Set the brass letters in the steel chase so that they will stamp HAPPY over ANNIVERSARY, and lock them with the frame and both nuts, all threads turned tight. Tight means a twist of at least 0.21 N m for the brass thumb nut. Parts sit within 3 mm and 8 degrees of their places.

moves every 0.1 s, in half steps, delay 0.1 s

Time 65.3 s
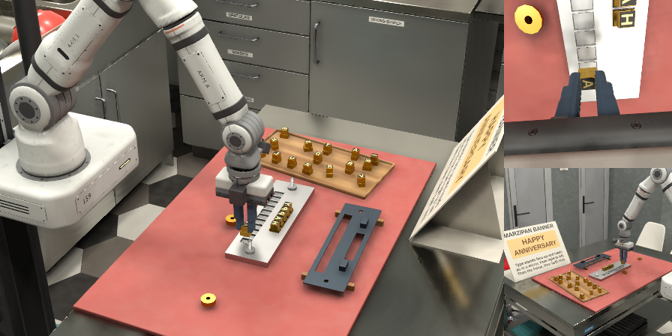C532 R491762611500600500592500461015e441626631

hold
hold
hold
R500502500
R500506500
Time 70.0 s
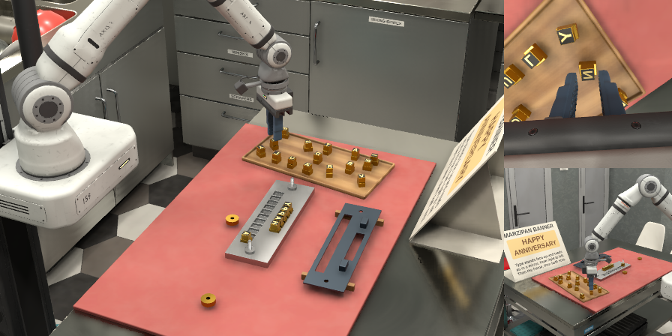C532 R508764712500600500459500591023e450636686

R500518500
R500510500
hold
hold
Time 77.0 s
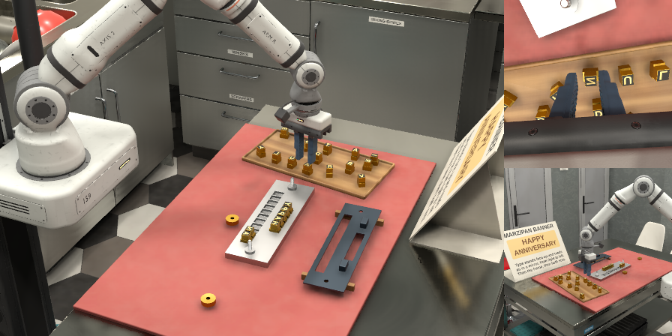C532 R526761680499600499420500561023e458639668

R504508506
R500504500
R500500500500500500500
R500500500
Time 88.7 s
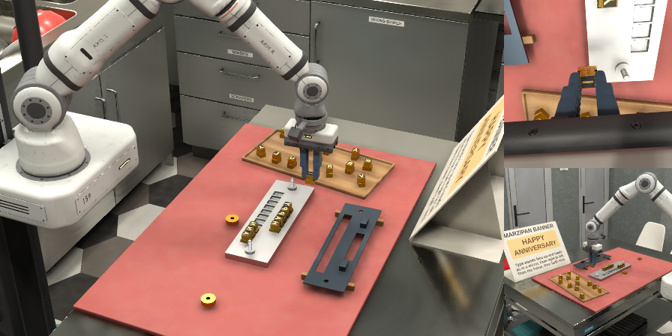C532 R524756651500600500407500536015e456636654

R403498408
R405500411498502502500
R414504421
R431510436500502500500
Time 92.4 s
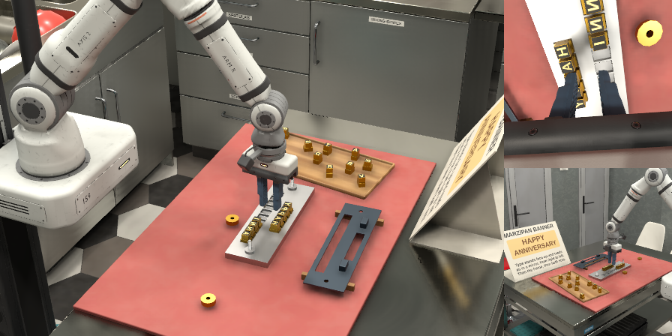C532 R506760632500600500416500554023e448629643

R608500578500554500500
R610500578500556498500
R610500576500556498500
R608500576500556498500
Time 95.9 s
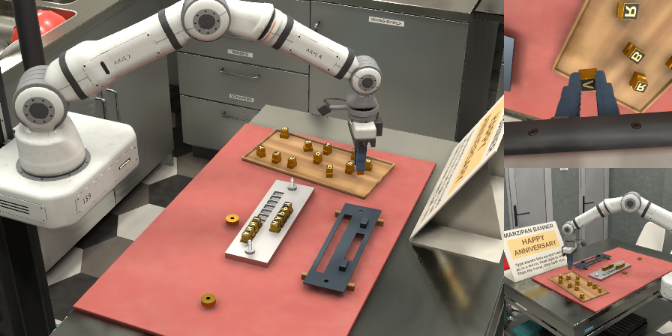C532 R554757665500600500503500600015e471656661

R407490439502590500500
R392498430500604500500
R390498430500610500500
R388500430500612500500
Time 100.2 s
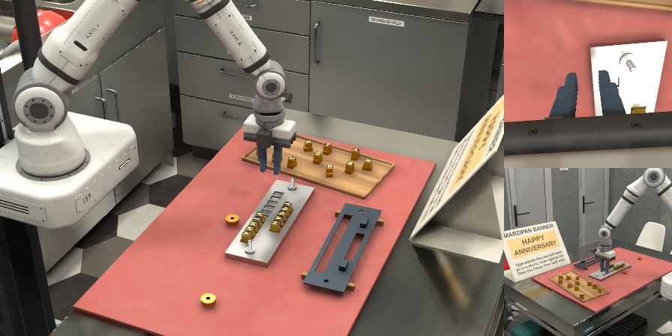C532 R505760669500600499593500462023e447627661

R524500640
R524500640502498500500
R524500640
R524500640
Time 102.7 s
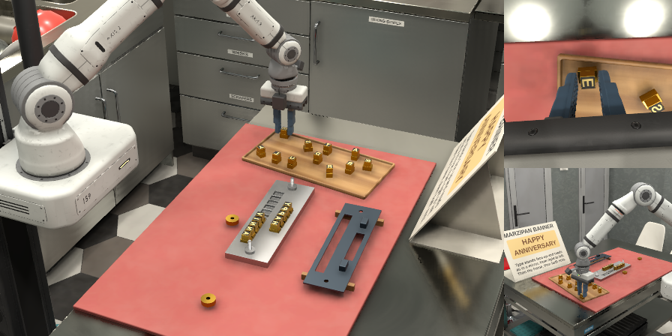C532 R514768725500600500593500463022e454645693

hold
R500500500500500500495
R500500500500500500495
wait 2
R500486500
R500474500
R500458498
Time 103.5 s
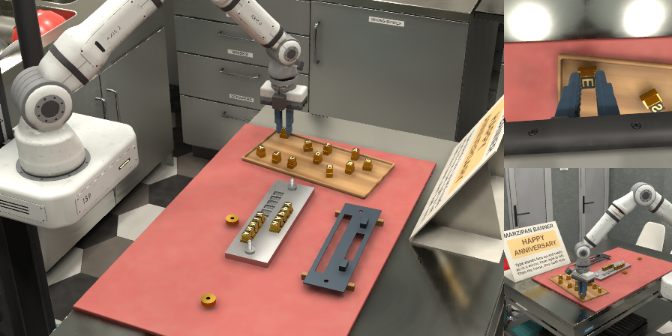C532 R514767725500600500593500463015e454644693

R498452494500494500500
R497454476500476500500
R491466451500454502500
R488482421498424502500
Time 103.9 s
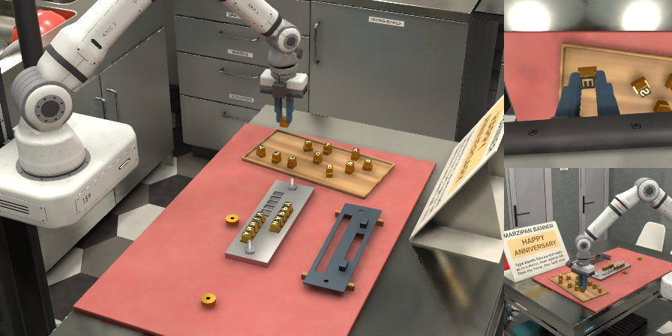C532 R514758723500600500595500470015e451639690

R486494397498400500500
R482500385498386500500
R481500381498382502500
R481500381498382502500
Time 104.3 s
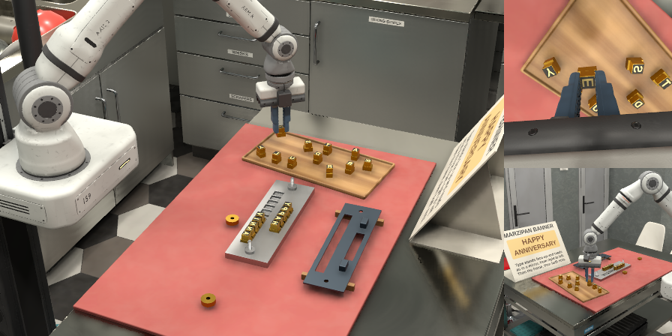C532 R511756703501600500594499535015e448632680

R481500381498382502500
R481498381498382502500
R481498383498382500500
R482500385498384500500
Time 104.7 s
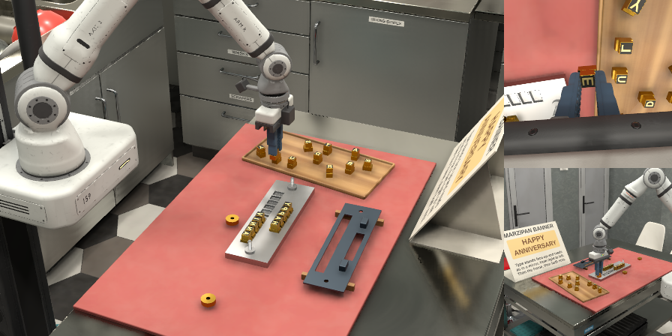C532 R507756678500600500536500593015e446627667

R482500385498386502500
R482500387498386502500
R482500387498386502500
R484502395498394500500
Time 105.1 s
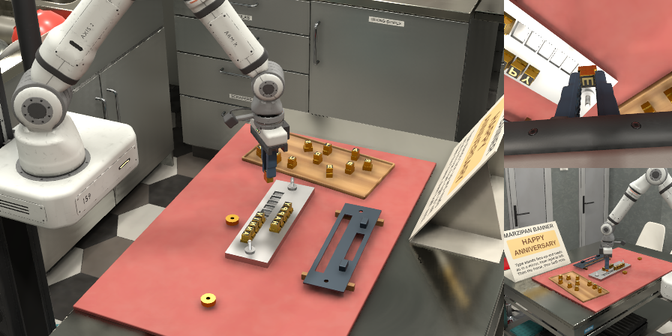C532 R503756654500600500455499589015e444625655

R485504407498406500500
R490516435498434500500
R496528466498464500500
R499530488500486500500
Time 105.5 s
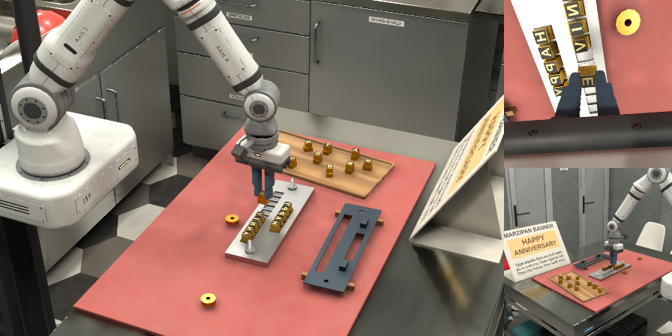C532 R500758635500600500410500544015e444625645

R500524498
R500514500500500500500
hold
hold
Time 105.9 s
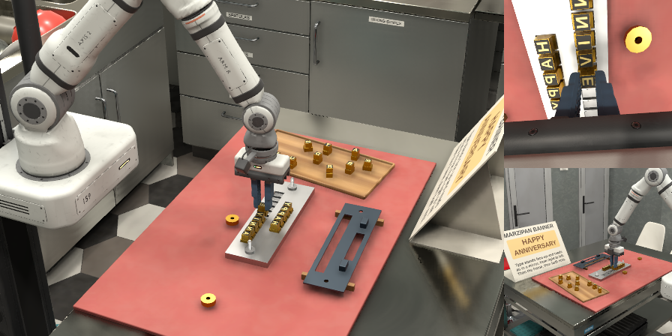C532 R500763634500600500408500538015e447628643

hold
R498502500
R498504500
R500506500
R500508500
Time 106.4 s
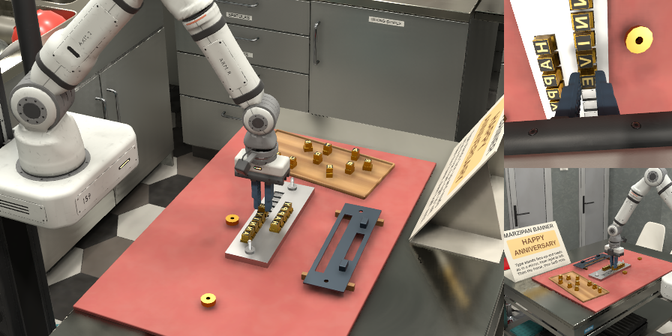C532 R500764634500600500408500538015e448628643

R500510500
R500510500
R500506500
hold
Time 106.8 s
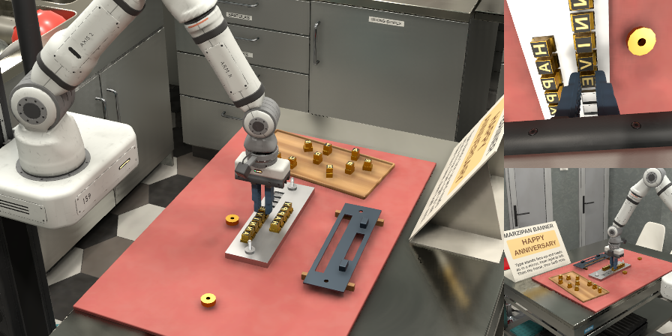C532 R500766634500600500408500538015e449629643

hold
R498500500500500500510
R498500500500500500508
hold
R500500500
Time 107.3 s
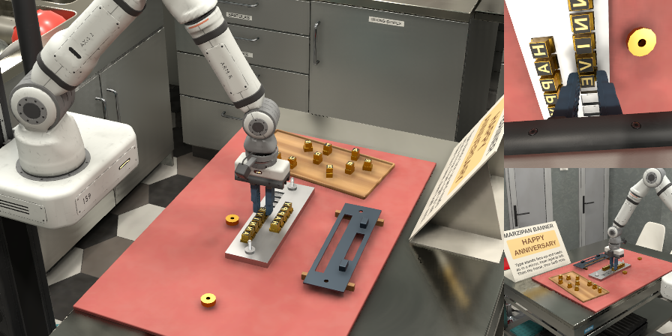C532 R500766634500600500408500538023e449630643

R500496500
R500488500
R502478502
R506472506500504500500
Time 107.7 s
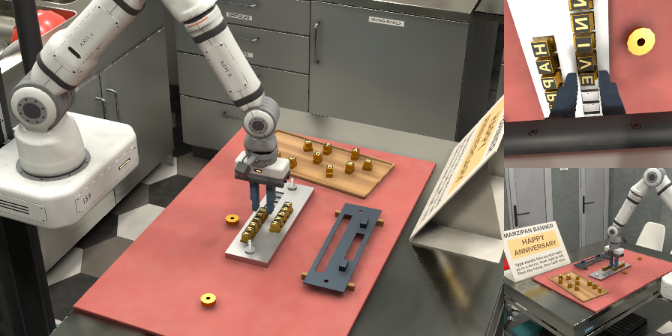C532 R500765634500600500408500538023e448629643

R519474521500518500500
R540480544500536500500
R560490569500554500500
R577496588500568500500
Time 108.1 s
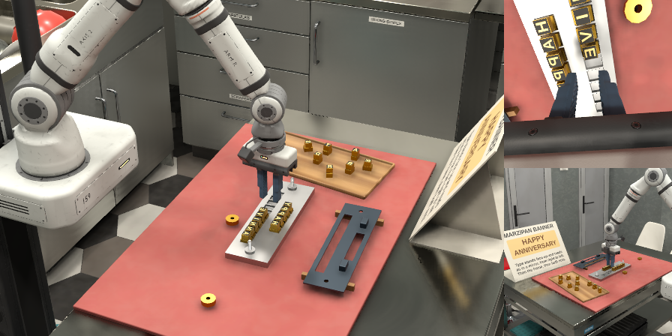C532 R506760640500600500416500554023e447628646

R587498597500578500500
R589500599500580498500
R587500599502580498500
R587500599502580498500
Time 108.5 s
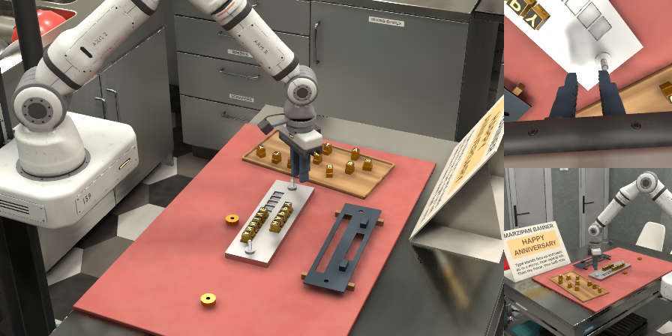C532 R526760663500600500464500593023e457637659

R577504588502572498500
R562510570500556498500
R540512544500538498500
R519512521502520500500
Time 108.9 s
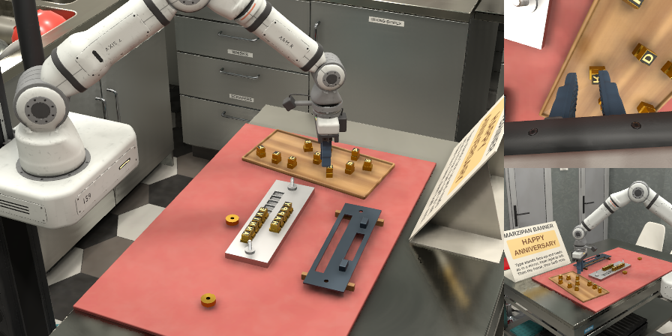C532 R538761677500600499502501600023e463645666

R506508508
hold
R500500500
hold
hold
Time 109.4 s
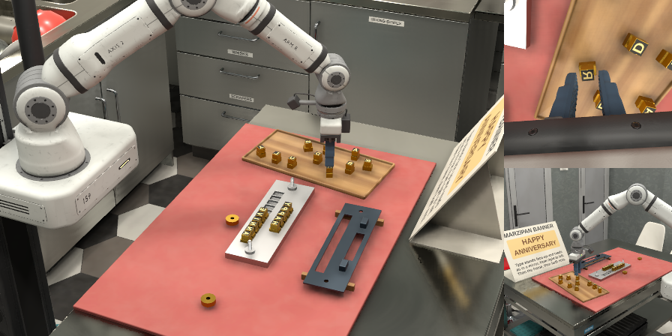C532 R540762679499600500507500600023e465649667

R500508498
R500516500500498500500
R500522500
R500524500
R500518500
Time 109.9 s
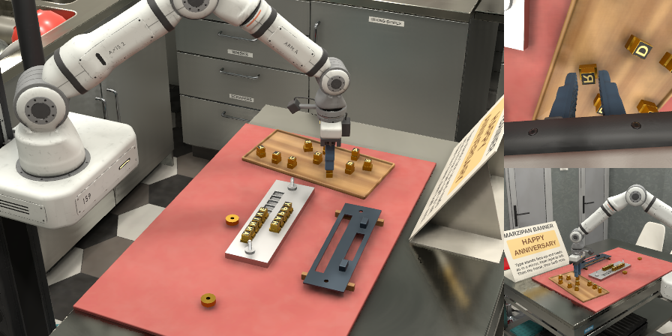C532 R540765679499600500507500600023e466650668

R500510500
hold
hold
R500500500500500498489
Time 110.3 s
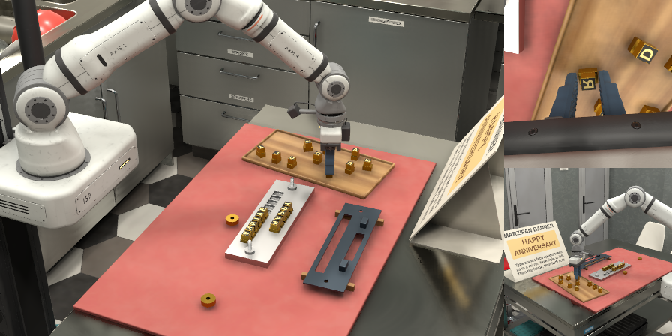C532 R540768679499600500507500600023e467652668

hold
hold
hold
hold
hold
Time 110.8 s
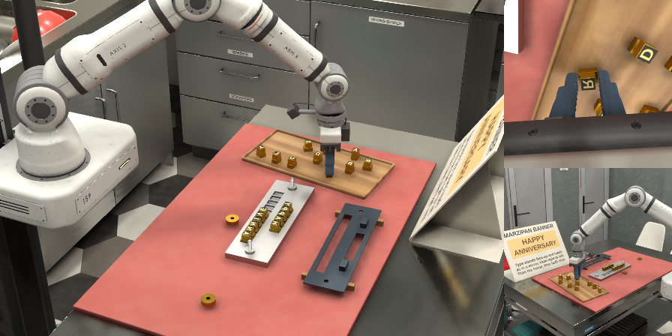C532 R540768679500600500507500600023e467651668

hold
hold
R498500500500500500494
hold
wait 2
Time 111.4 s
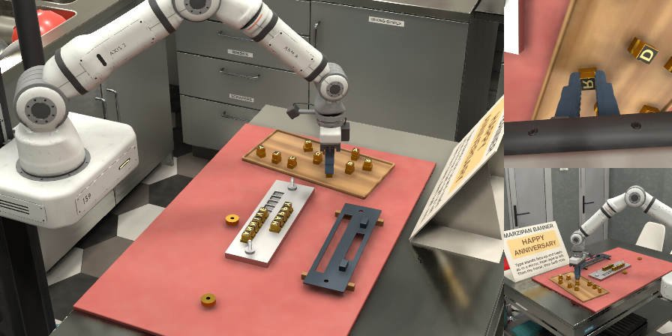C532 R540768679500600500507500600015e467651668

R500488500
R500476500
R500462500
R498454498500502500500
R489454489500514502500
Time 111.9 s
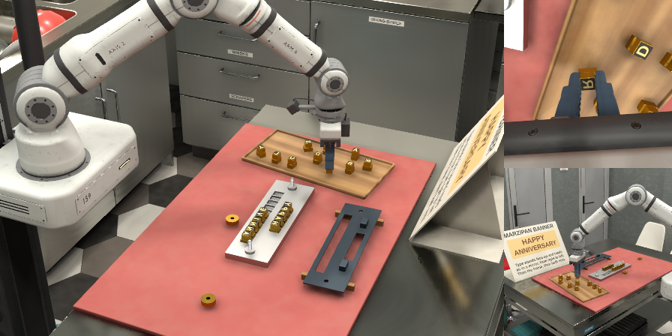C532 R540764679500600500507500600015e466649667

R477462477500530502500
R458478458500558500500
R443490439500582500500
R430498426500598500500
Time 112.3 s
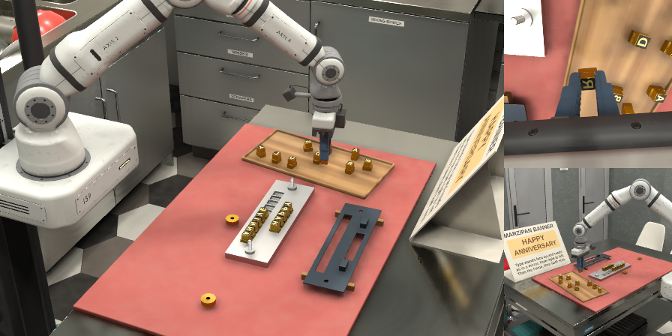C532 R535756674500600500529500596015e461642665

R426498422500604500500
R424498420500608500500
R424498420500608500500
R426500420500608500500
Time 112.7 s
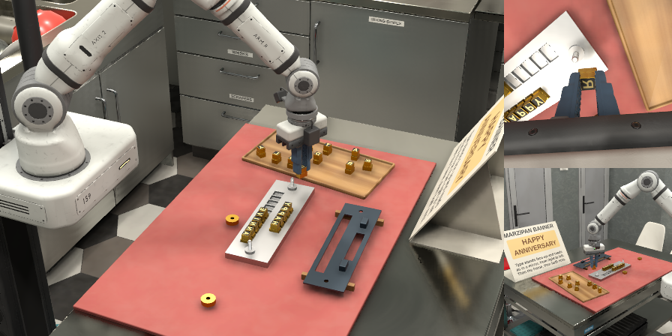C532 R520756658500600500586500551015e453632656

R428502424500604500500
R438506434500588500500
R451510449500570500500
R472520470500542502500
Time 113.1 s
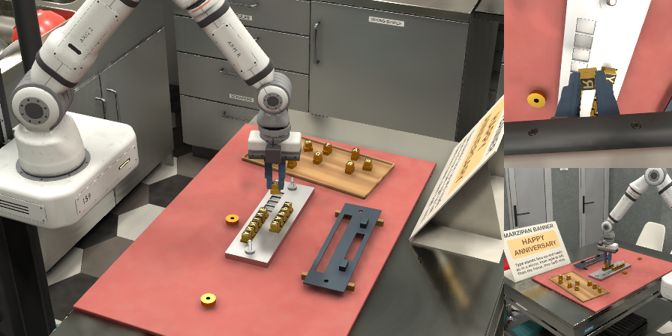C532 R506757642500600500598500481015e446626648

R489528487498518502500
R496528496498506500500
R500520500
R498510500
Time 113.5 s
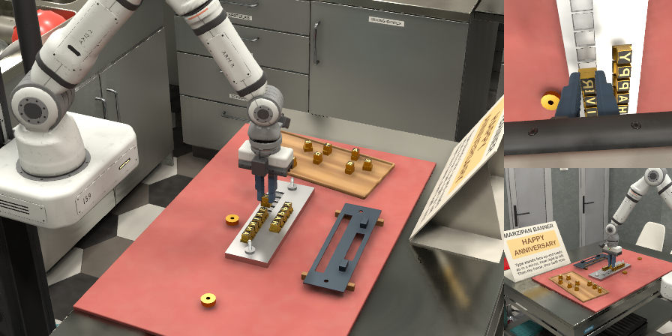C532 R502762638500600500592500461015e447628646

R500504500
hold
hold
hold
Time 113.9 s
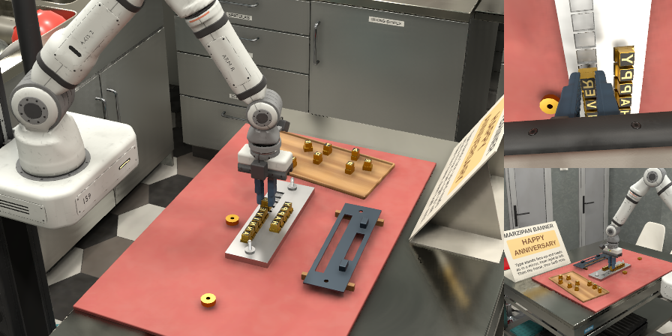C532 R502763638500600500592500461015e448628646

R500502500
R500506500500498500500
R500510500
R500512500
R500512500
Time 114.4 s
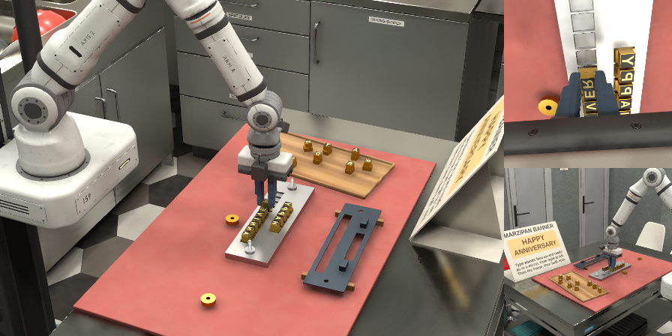C532 R502765638500600500593500462015e449629646

R500510500
R500506500
hold
hold
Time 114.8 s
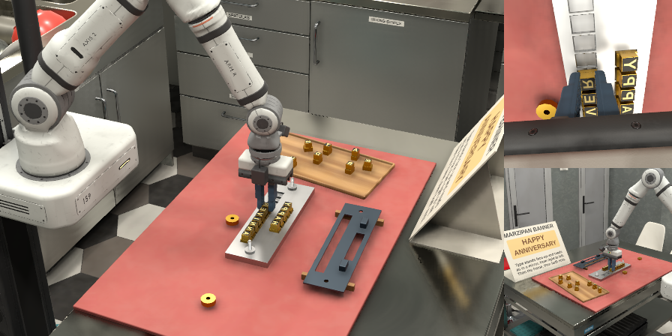C532 R502767638500600500593500462015e450630645

R500502500500500500510
R500502500500500500508
hold
hold
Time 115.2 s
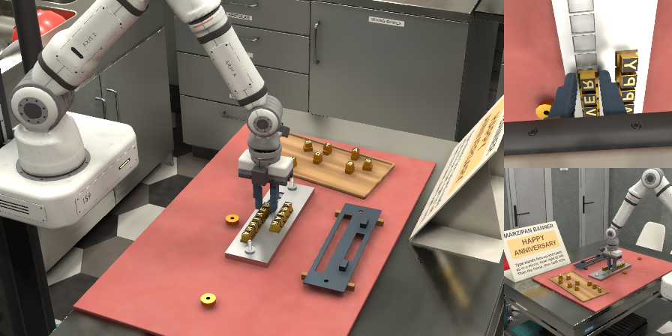C532 R502767638500600500593500462024e450631645

R498494500
R498486500
R500476504
R503470510500498500500
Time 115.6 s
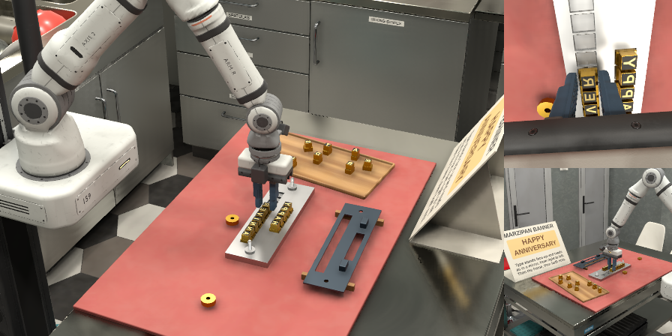C532 R502765638500600500593500462023e449630646

R512472531500492500500
R525478559500486500500
R533488590500478500500
R542494613500474500500
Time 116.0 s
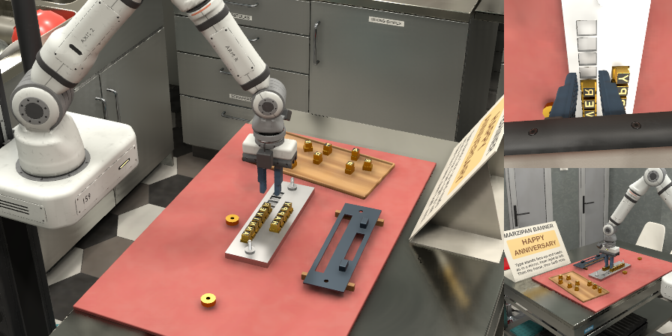C532 R505760647500600500595500469023e447627650

R545498623500470502500
R549500625502470500500
R549502625502470500500
R547500625502470500500
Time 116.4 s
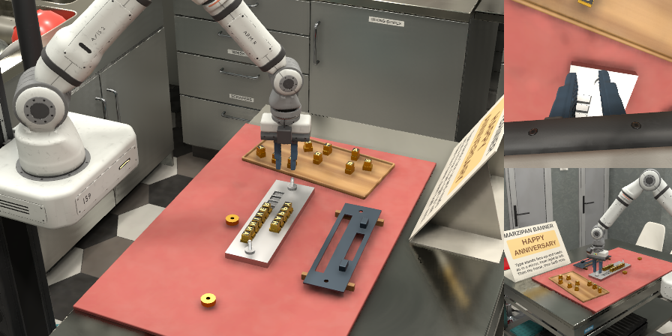C532 R515760672500600500599500490023e452631663

R547500627500470500500
R547500625500470498500
R542502611502474498500
R533508588502478500500
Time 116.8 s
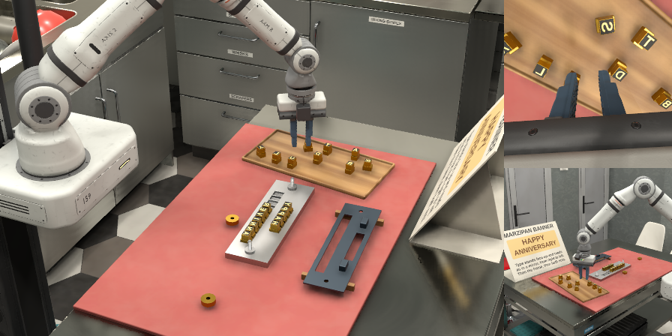C532 R525760698500600499599500512023e456639676

R523512557500486500500
R510514529
R504508508502498500500
hold
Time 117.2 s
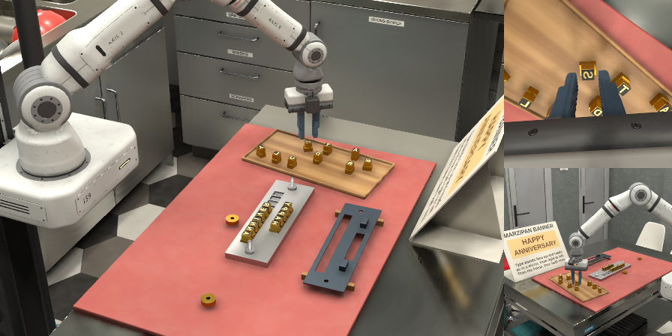C532 R529762709500600499598500520023e459646683

hold
hold
R498500500
R498504500500502500500
R500512500500504500500
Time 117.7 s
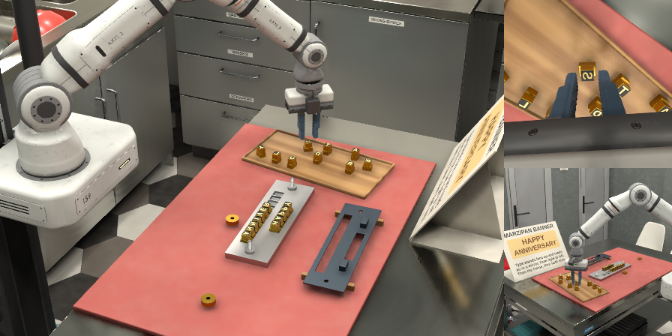C532 R529762709500600500598500520023e460646683

R500518500500506500500
R500524498
R500522498
R500514500
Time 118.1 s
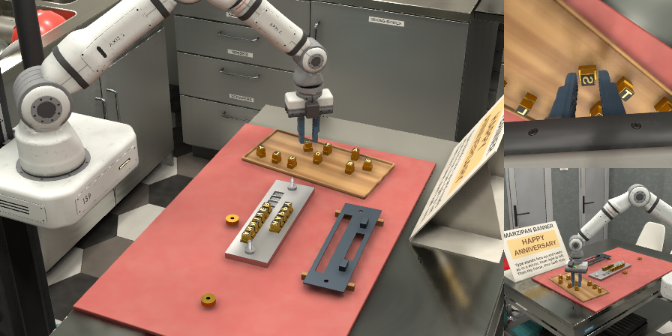C532 R529766709499600500598501517023e461648684

hold
hold
R500500500500500498489
hold
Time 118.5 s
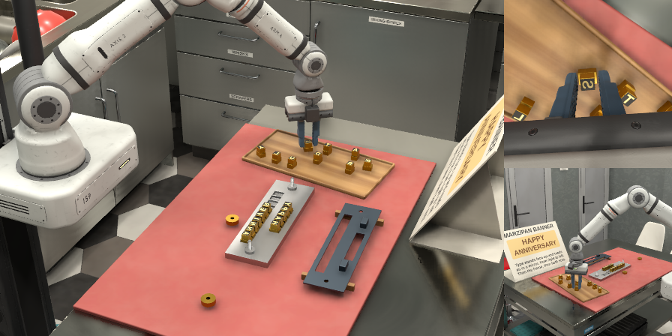C532 R529768709500600500598500517023e462649684

R498500500500500500500
hold
R500500500500500500494
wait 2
R500488500
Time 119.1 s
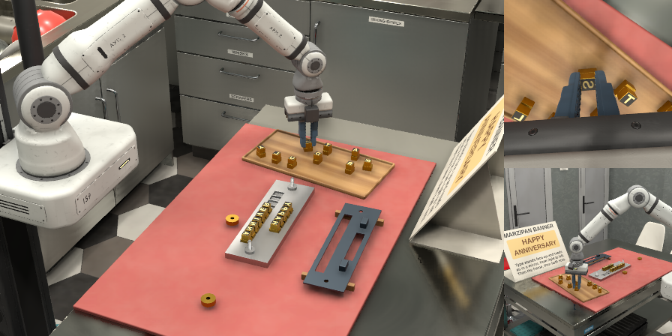C532 R529768709500600500598500517015e461649684

R500476500
R500462500
R498454496
R493454482500504500500
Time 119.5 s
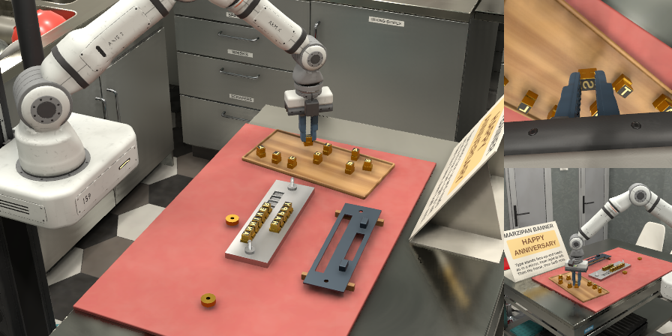C532 R529762709500600500598500517015e460647683

R482464459500510500500
R470480426500518502500
R462492398500526502500
R457498381500530500500
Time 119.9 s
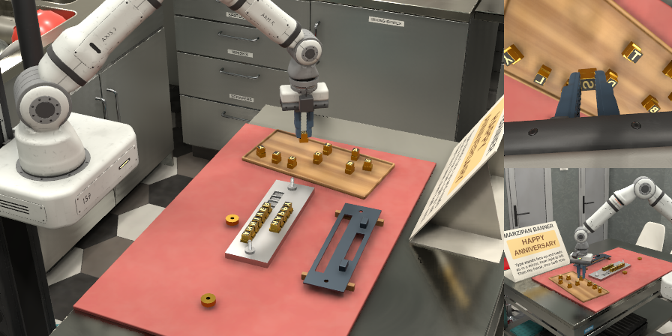C532 R524756697500600500600500508015e456639678

R453498375498530500500
R451500375498530500500
R451500375500530500500
R451500373500530500500
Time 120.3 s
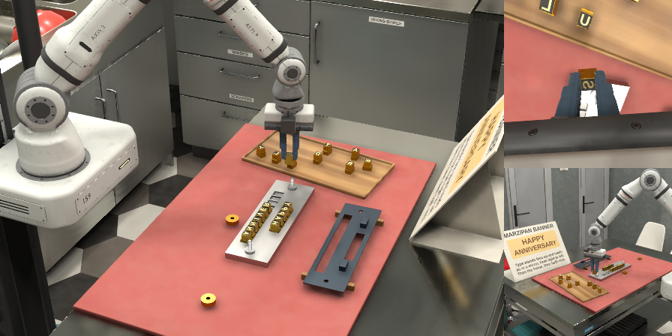C532 R515756672500600500599500486015e451631665

R453500377498530502500
R460504394498528502500
R469510414498522500500
R481520447500512500500
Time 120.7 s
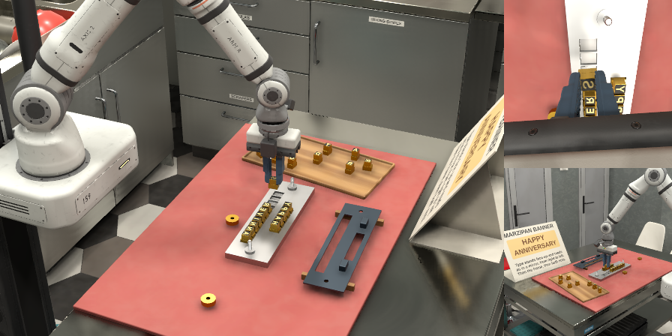C532 R506757648500600500594500466015e446626652

R489528475500506500500
R496528494
R500522500
R500512500
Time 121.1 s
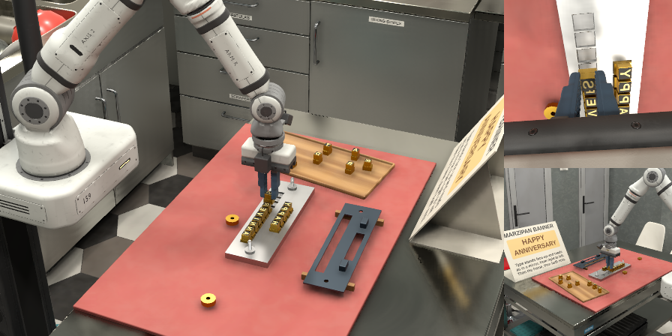C532 R503762643500600500592500462015e448628648

hold
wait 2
R500502500
R500506500
R500510500
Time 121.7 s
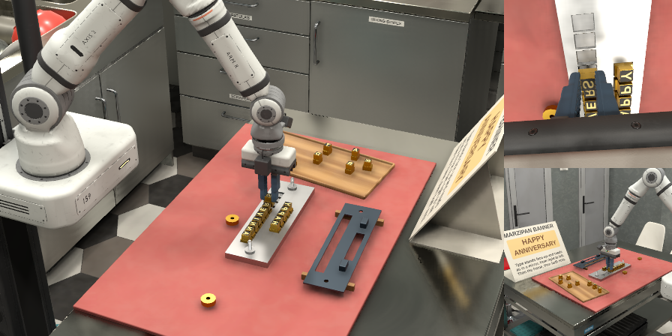C532 R504764643500600500592500462015e449629648

R500512500
R500512500
R500510500
R500506500
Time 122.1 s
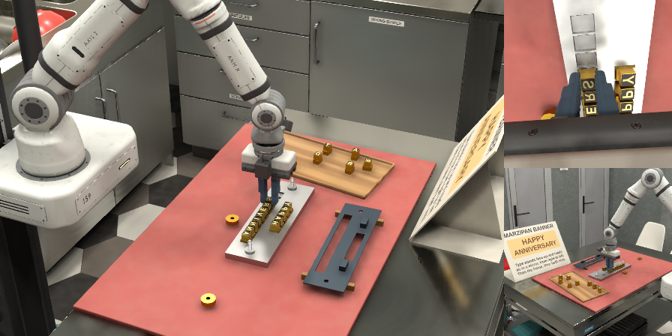C532 R504766643500600500592500462015e451630648

hold
hold
R500500500
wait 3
R500500500500500500510
R500500500500500500508
hold
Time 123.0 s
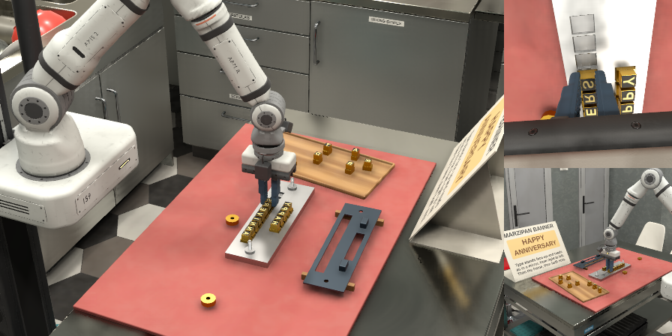C532 R504767643500600500592500462015e451631648

hold
hold
hold
R500496500
R500490500
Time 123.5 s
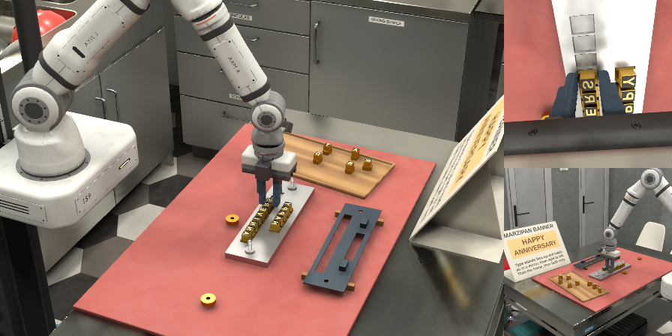C532 R504767643500600500592500462023e451631648

R500482502500498500500
R506472506500494500500
R519470519500486500500
R542476542500468500500
